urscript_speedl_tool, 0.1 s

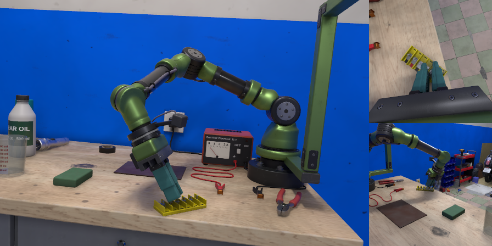R -8 218 605, 50 86 -10, -20 0 -98, 12. Camera 1157, 1 11 99, 100 -7 0

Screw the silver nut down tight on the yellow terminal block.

speedl(in_tool([-0.003, -0.012, 0.000, 1.10, 0.12, -1.76]), a=5)
rq_move(222)
